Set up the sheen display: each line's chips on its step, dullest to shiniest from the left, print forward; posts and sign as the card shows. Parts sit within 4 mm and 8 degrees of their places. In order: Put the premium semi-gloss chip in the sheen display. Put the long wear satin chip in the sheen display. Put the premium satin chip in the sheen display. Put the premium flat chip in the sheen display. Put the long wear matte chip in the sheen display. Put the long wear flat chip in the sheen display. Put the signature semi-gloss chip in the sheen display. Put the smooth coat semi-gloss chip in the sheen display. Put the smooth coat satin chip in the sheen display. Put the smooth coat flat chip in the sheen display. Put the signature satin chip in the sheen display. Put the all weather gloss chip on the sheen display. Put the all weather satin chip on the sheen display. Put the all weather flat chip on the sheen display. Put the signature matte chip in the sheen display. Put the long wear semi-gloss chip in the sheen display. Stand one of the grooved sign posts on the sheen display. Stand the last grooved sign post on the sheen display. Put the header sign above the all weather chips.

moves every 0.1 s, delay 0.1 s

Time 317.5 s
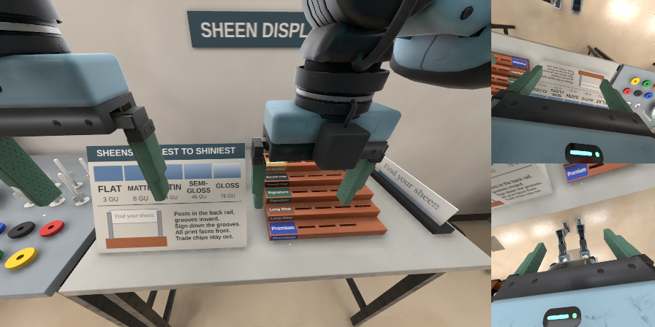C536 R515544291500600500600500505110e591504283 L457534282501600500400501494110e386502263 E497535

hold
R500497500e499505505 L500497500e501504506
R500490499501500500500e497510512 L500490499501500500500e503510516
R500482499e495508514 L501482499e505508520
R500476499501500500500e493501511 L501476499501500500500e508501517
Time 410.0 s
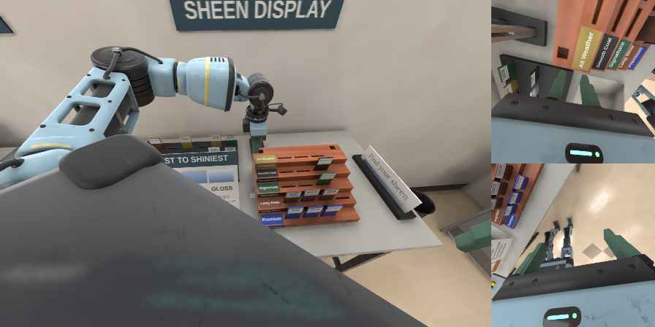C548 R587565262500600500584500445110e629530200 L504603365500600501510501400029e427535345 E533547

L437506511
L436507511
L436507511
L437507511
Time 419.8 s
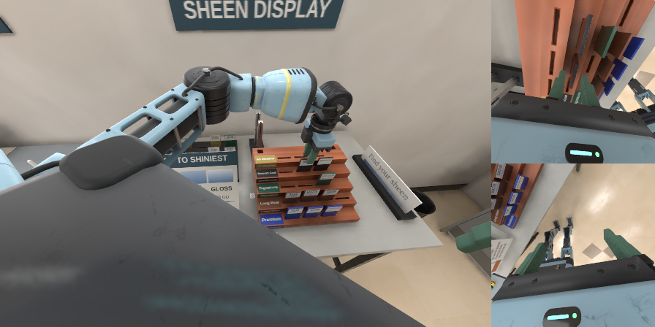C548 R587564261500600500584500445110e629530200 L550603352499600500510500400028e475542340 E533547

L453493527
L446506531500501500503
L443513532e450503509
L444513531499500500500e452503506
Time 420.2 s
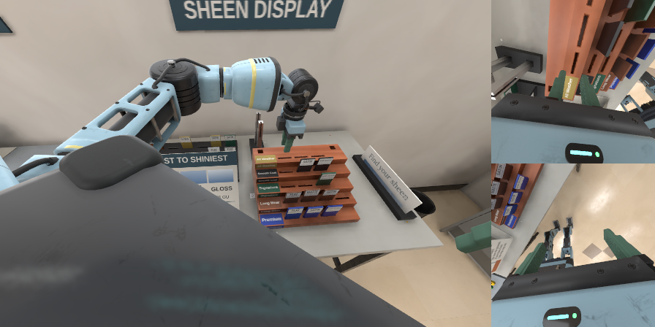C548 R587565261500600500584500445110e629530200 L528600365499600501509501400031e457540345 E533547

L445512531e455505503
L444513532e456507500
L444511532e459506497
L444513531e463506496
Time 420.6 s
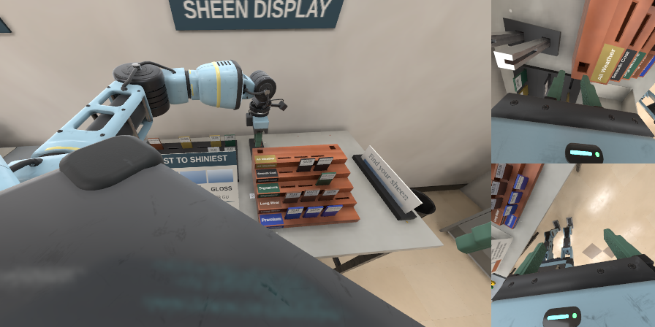C548 R587564261500600500584500445110e629530200 L503605378500600500509500400031e436542346 E533547

L447515529500501500500e468507495
L451517528
L463521522
L476526513
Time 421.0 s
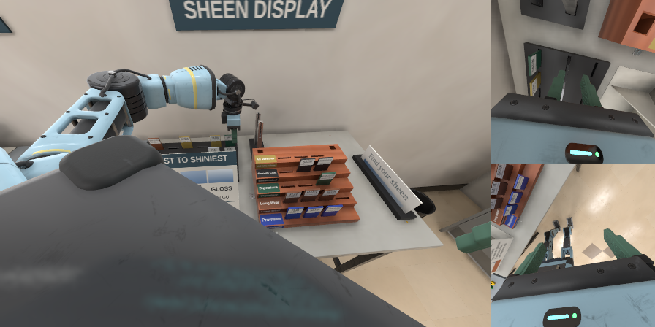C548 R587564261500600500584500445110e629530200 L481612391500600500508500400031e422545344 E533547

L489524506
L496517503
L500509500
L500503500
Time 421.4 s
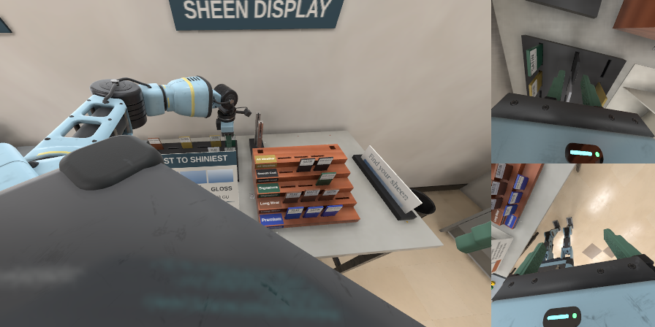C548 R587564261500600500583500445110e629530200 L476622393500600500508500400031e420549344 E533547

hold
hold
L501510498500499500500
L501519496
L500520496
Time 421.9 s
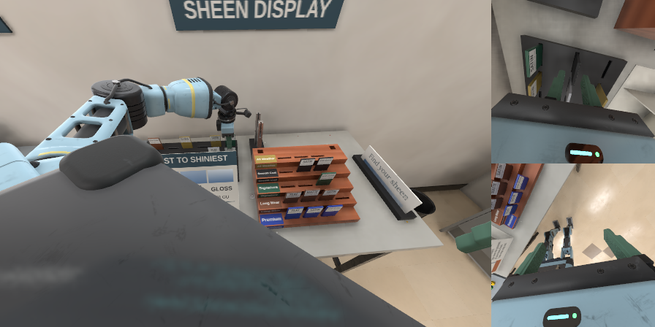C548 R587564261500600500584500445110e629530200 L477622393500600500509500400031e421550344 E533547

L500514499
L500509500
L500505500500500500469
hold
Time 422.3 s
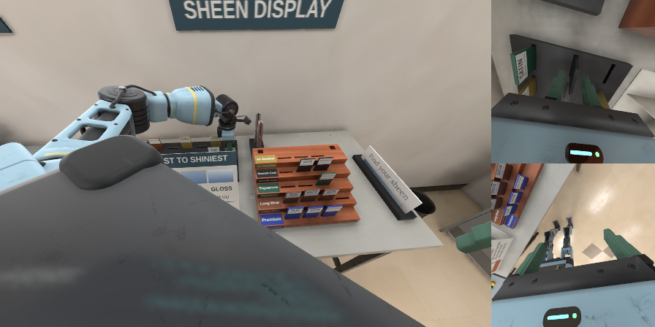C548 R587564261500600500584500445110e629530200 L477630392500600500509500400031e421553344 E533547

hold
hold
hold
hold
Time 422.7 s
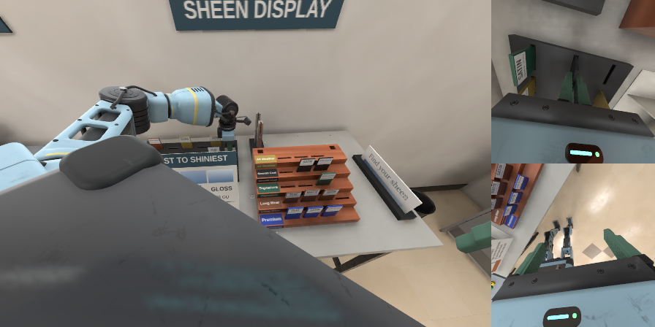C548 R587564261500600500584500445110e629530200 L477631392500600500509500400005e421553344 E533547

L501498500
L501488500
L501476500
L502461499
L504451496e495478499
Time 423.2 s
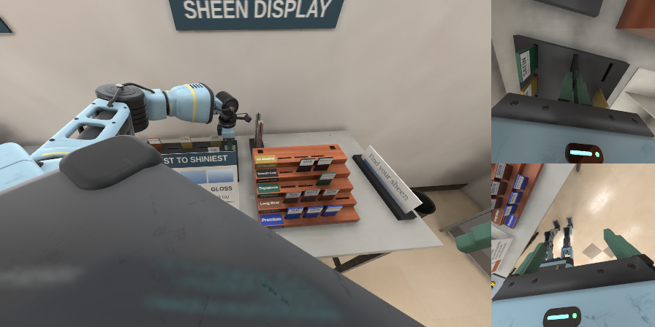C548 R587564261500600500584500445110e629530200 L477625392500600500509500400005e420551344 E533547

L511446492e499475500
L519447486
L528456479
L536462475
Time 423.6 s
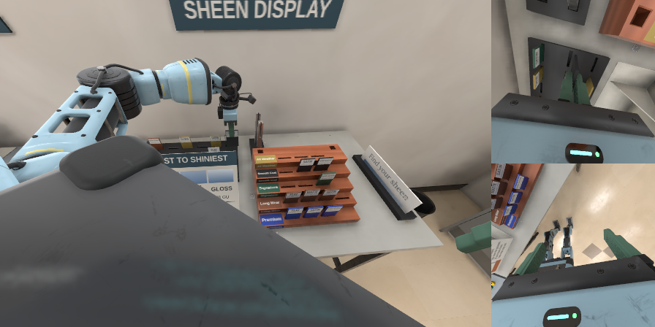C548 R587565261500600500583500445110e629530200 L482603388500600500509500400005e420542344 E533547

L542475470
L546485466500499500500
L547494465
L547499465e534494502
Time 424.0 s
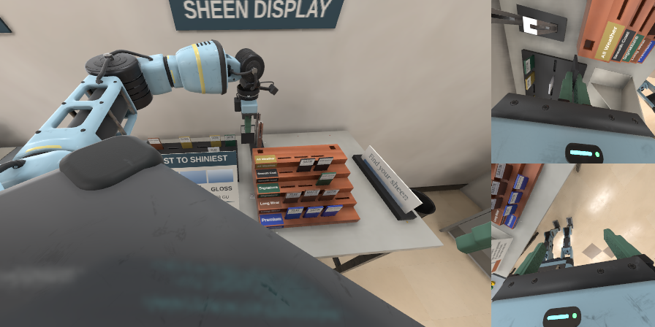C548 R587564261500600500584500445110e629530200 L499591376500600500510500400005e429537345 E533547

L547502465e538494501
L547502465
L544507467
L539509471
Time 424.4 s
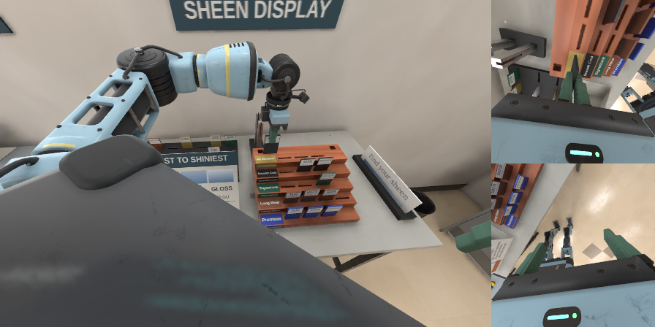C548 R587565261500600500583500445110e629530200 L520591361499600500510500400005e445535346 E533547

L528516479
L518521487
L508520494
L502515499500500500500
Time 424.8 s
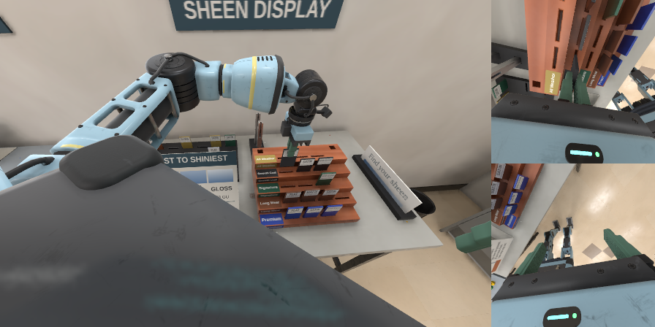C548 R587565261500600500584500445110e629530200 L533597351499600500510500401005e457538345 E533547

L500508500
hold
hold
hold
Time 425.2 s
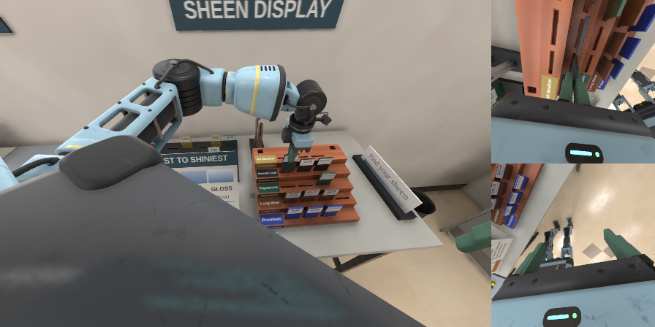C548 R587564261500600500584500445110e629530200 L534602351499600500510500401005e458540345 E533547

L500501500
L499503501
L499505502
L500506501
L500505500
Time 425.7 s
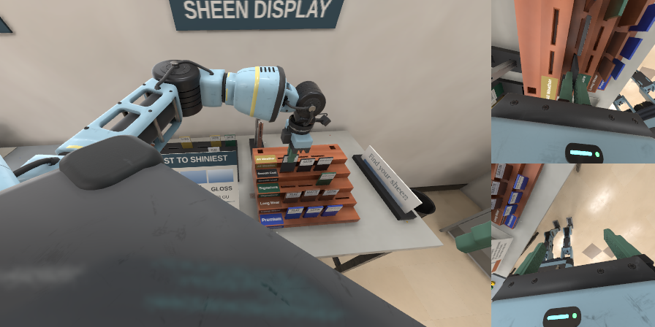C548 R587565261500600500584500445110e629530200 L534603351499600500510500401005e458540345 E533547

L500505500
L500505500
L500506500
L500506500
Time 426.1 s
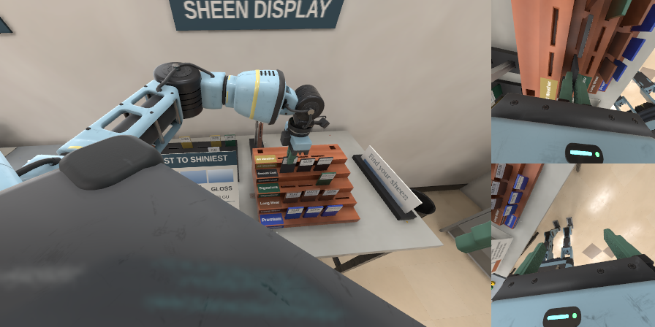C548 R587564261500600500584500445110e629530200 L534605351499600500510500401005e458542345 E533547

L500505500
L500505500
L500505500
L500504500
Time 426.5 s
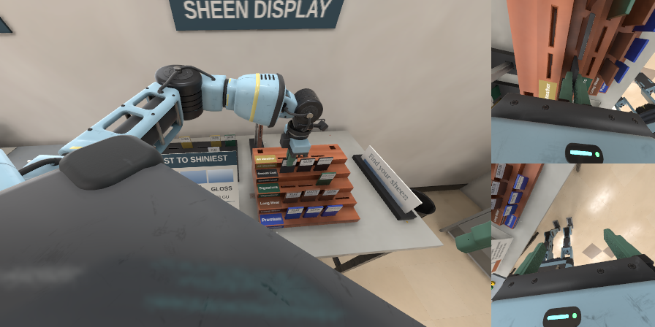C548 R587565261500600500584500445110e629530200 L534608351499600500510500401005e458543345 E533547

hold
hold
L500501500500500500523
hold
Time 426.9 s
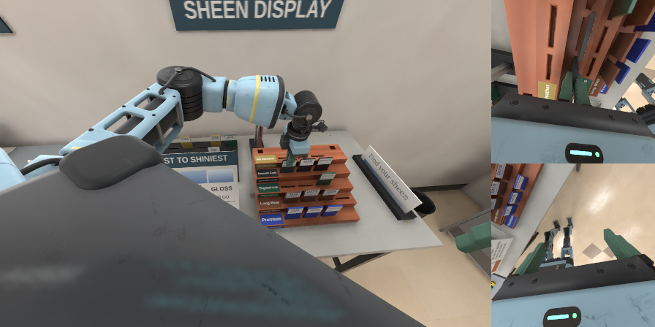C548 R587564261500600500584500445110e629530200 L534609351499600500510500401005e458543345 E533547

L500500500
hold
L500498500
L500488500
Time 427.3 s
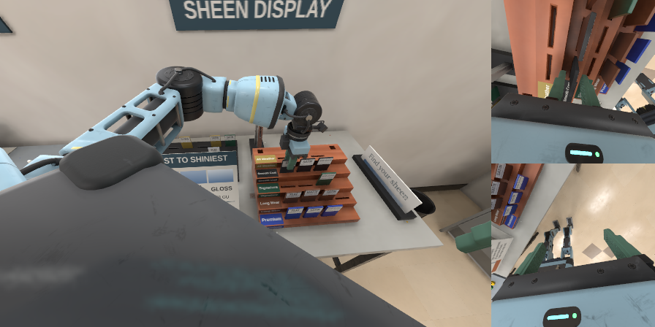C548 R587565261500600500584500445110e629530200 L534609351499600500510500401028e458543345 E533547

L499478502
L491473511500500499500
L481475522500500498500
L470490533500501497500e469494504
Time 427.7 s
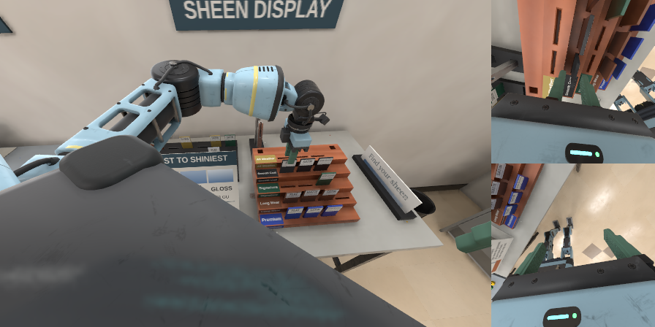C548 R587564261500600500584500445110e629530200 L533603352500600500510500400028e456540345 E533547

L464506539500501497500
L461514543500500497500
L462513543500500497503
L462514542500500497500
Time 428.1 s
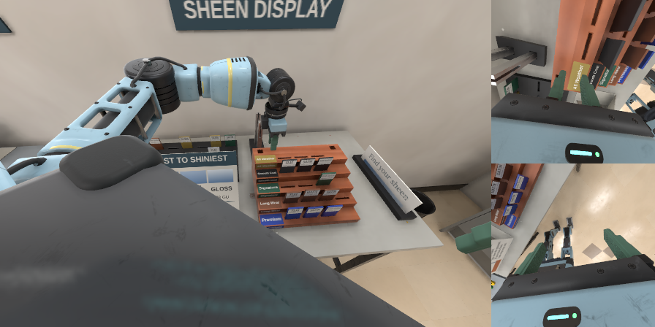C548 R587564261500600500584500445110e629530200 L518601369505600500509500400028e442540347 E533547

L462514543501500497500
L461514543501500496500
L462513543501500496500
L462514543501500497500
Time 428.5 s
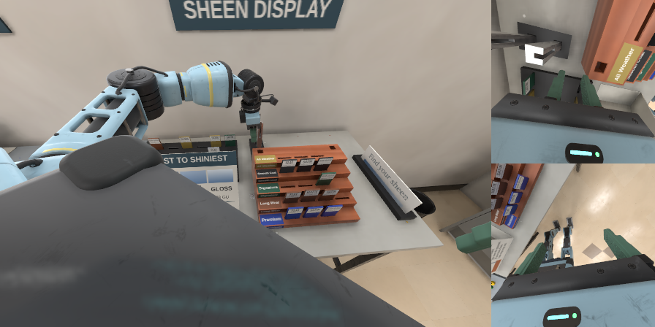C548 R587564261500600500584500445110e629530200 L501607387510599501509500400031e431545346 E533547

L463514542501500497500
L465513540500500497500
L467513537500500497500
L476515528501500498500
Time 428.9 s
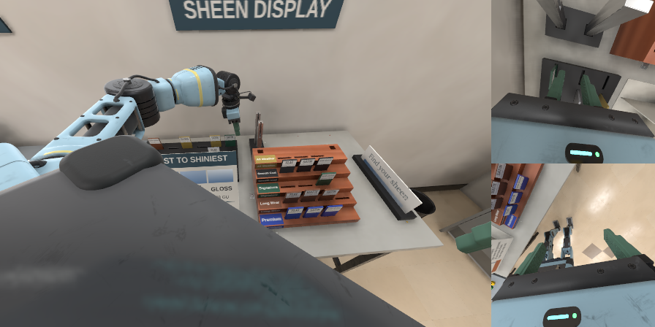C548 R587564261500600500584500445110e629530200 L484613406515599501509499400031e428550346 E533547

L483518519501500499500
L492517510
L498513503
L501507500
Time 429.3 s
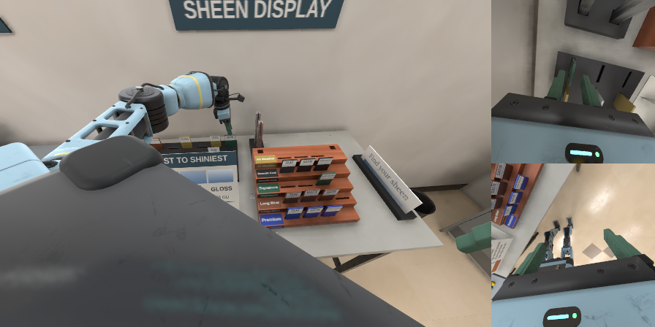C548 R587564261500600500584500445110e629530200 L476619414517598501509499400031e432554346 E533547

L500502500
hold
hold
L500511500
L501520500
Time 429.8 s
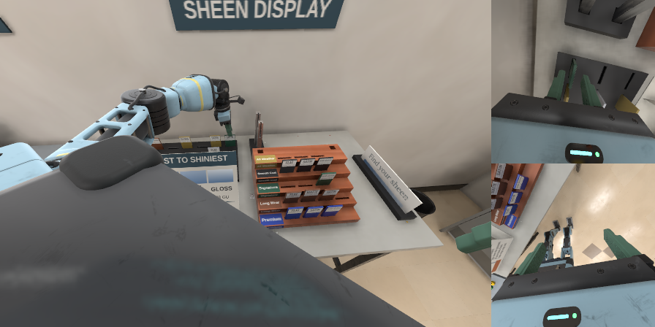C548 R587564261500600500584500445110e629530200 L476622415517598501509500400031e433555346 E533547

L501521499
L501514500
L500509500
L500504500501500500469
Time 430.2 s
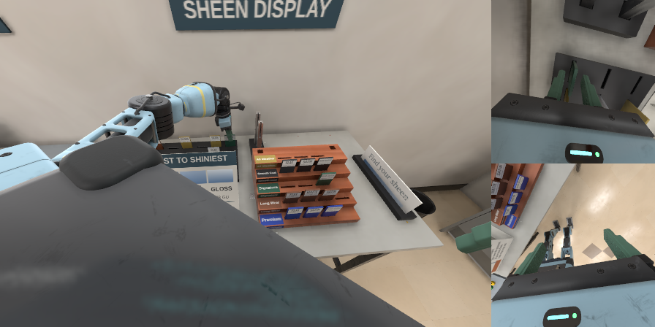C548 R587564261500600500584500445110e629530200 L476630414517599501509500400031e435559345 E533547

hold
L500501500500500500500
hold
hold
